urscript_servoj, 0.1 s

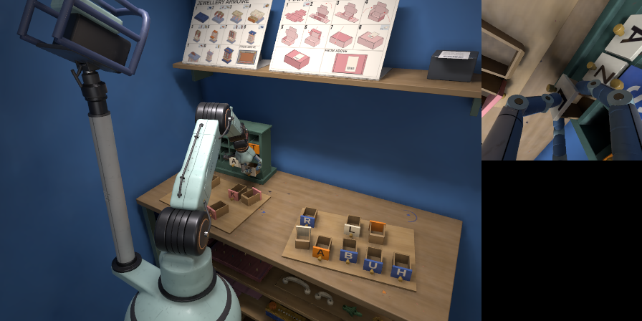R joints -22 48 74 -16 32 30, 661 235 105, 39 3 -92, 92 6 39, 35, tips 0 -9 141, 32 13 146, -31 12 146. Torso joints 307. Base. Camera -458 -532 871, 71 52 -47, 56 -82 -6
servoj([-0.3800, 0.8306, 1.2912, -0.2842, 0.5661, 0.5209])
rq_move(193)
set_thumb([0.000, -0.009, 0.141])
set_index([0.032, 0.013, 0.146])
set_middle([-0.031, 0.012, 0.146])
set_torso([0.307])
set_base([0.000, 0.000, 0.0000])

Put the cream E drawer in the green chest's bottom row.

servoj([-0.3803, 0.8297, 1.2932, -0.2851, 0.5648, 0.5223])
rq_move(217)
set_thumb([0.000, -0.010, 0.141])
set_index([0.033, 0.014, 0.146])
set_middle([-0.032, 0.013, 0.146])
